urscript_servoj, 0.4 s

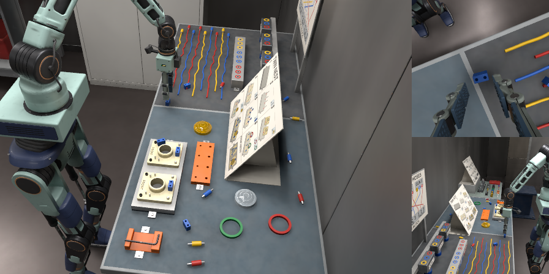R joints -67 42 -30 112 34 36 22, 363 304 69, 0 -1 -100, 12 99 -1, 43. Torso joints 453. Base. Camera 589 -889 1001, -4 71 -70, 99 9 4
servoj([-1.1655, 0.7259, -0.5221, 1.9537, 0.5865, 0.6277, 0.3827])
rq_move(176)
set_torso([0.453])
set_base([0.000, 0.000, 0.0000])

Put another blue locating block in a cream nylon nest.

servoj([-1.1633, 0.7545, -0.5146, 1.9463, 0.6254, 0.6105, 0.3485])
set_base([0.000, 0.000, 0.0001])
